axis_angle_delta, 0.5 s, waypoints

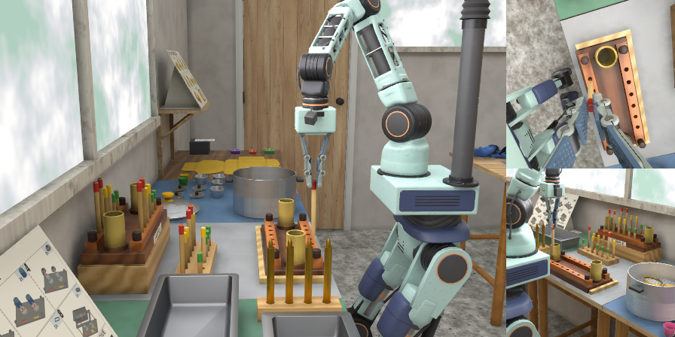R 314 179 239, -1 -1 -100, 100 0 -1, 11. Base. Camera 490 1442 541, -2 -98 -21, -100 2 0

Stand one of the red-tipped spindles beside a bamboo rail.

position: -0.1 0.1 -2.0; rotation: 0.94 0.33 -0.06 0.3; gripper: 0.0
base: 0.0 0.0 0.0
